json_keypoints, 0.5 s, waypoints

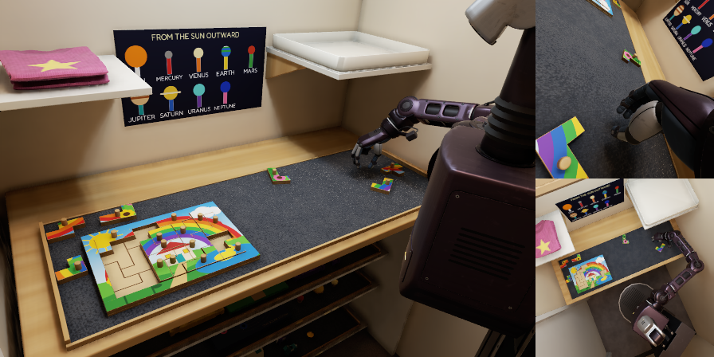R 295 -541 62, 0 1 -100, 92 38 1, 20, tips 13 23 104, 20 55 106, 5 56 106, -8 34 55, -18 33 50. Base. Camera 135 515 572, 35 -79 -49, -89 -44 7
{"arm": {"points": [294.3, -542.3, 181.6, 276.2, -549.0, 61.5, 313.4, -533.6, 61.8], "thumb": [12.8, 22.7, 104.5], "index": [19.9, 55.3, 105.7], "middle": [4.9, 55.8, 105.7], "ring": [-7.9, 33.8, 55.4], "little": [-18.2, 33.1, 49.6]}, "base": [0.0, 0.0, 0.000]}

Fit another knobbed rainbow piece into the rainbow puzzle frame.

{"arm": {"points": [231.1, -653.7, 177.5, 211.1, -654.6, 57.5, 251.6, -653.9, 57.6], "thumb": [12.9, 22.8, 104.5], "middle": [4.8, 55.9, 105.7], "ring": [-7.9, 33.8, 55.5], "little": [-18.0, 33.1, 48.9]}, "base": [0.1, 0.2, 0.000]}
